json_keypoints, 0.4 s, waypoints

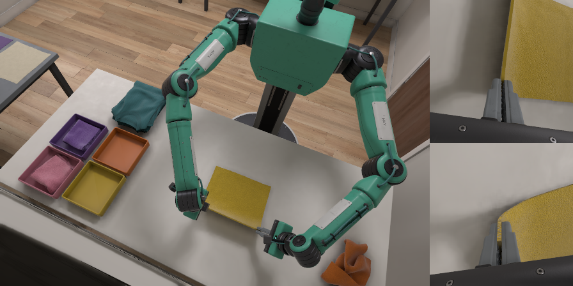R 715 -114 53, -25 7 -97, -97 0 25, 3. L 721 129 85, -20 -58 -79, -97 0 25, 3. Base. Camera 977 18 1049, -47 -17 -86, -40 91 4
{"right": {"points": [744.8, -121.7, 168.4, 726.0, -113.6, 49.6, 703.7, -113.5, 55.4]}, "left": {"points": [745.0, 197.6, 179.6, 709.9, 128.5, 87.3, 731.7, 128.5, 81.8]}, "base": [0.0, 0.0, 0.000]}

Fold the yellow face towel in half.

{"right": {"points": [717.3, -122.3, 191.1, 709.3, -114.7, 71.0, 686.1, -114.5, 74.8]}, "left": {"points": [717.9, 197.2, 202.0, 690.2, 128.4, 107.1, 713.2, 128.4, 103.2]}, "base": [0.0, 0.1, 0.000]}
